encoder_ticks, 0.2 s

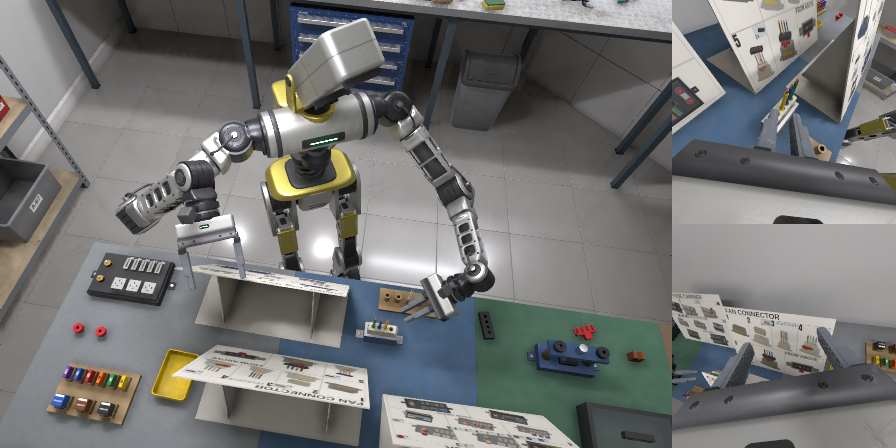R joints 64 65 -18 125 -116 100 40, 455 -331 419, 82 -4 -57, -5 -100 0, 89. L joints 53 27 -39 65 -81 80 -71, 551 94 136, 0 -83 -56, -100 0 0, 17. Torso joints 466. Base. Camera 895 -248 1229, -51 19 -84, 31 95 3
2778,2786,1847,3471,723,3180,2508,89,2649,2352,1601,2784,1128,2963,1243,17,466,0,0,2048

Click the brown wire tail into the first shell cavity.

2775,2788,1848,3472,722,3179,2509,89,2575,2430,1626,2937,1098,2882,1362,24,466,0,0,2048
